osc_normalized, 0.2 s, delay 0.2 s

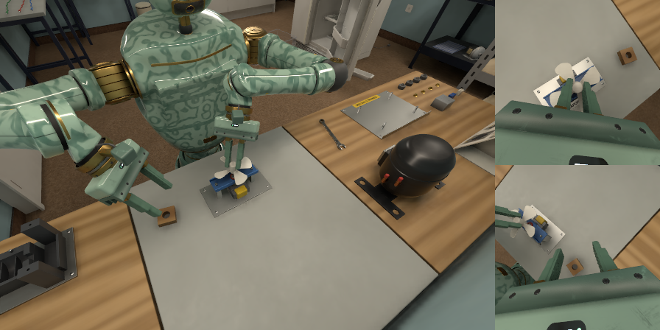R 498 -249 181, 31 41 -86, 78 -62 -1, 56. L 448 -49 115, 40 -40 -83, -72 -69 -1, 19. Base. Camera 805 -225 577, -55 34 -76, 53 85 0

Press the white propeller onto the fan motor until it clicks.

[-0.002, 0.001, 0.001, 0.000, 0.000, 0.000, -0.01, 0.000, 0.000, -0.016, 0.000, 0.000, 0.000, 1.00, 0.000, 0.000, 0.000]
